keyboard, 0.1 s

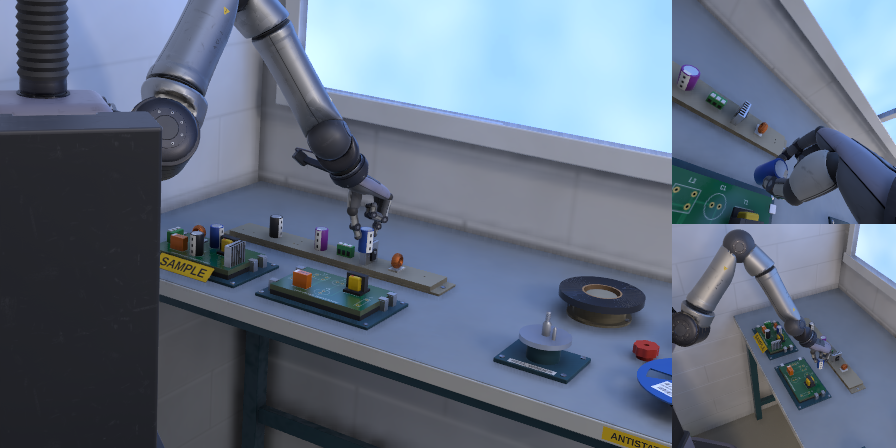R 90 601 1808, 1 100 0, 82 -1 57, 11, tips 13 23 104, 13 55 105, 6 37 53, -9 36 47. Base. Camera 715, 2 31 95, 100 -6 0

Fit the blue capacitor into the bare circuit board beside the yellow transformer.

> a7 f10 s5 q5 x11
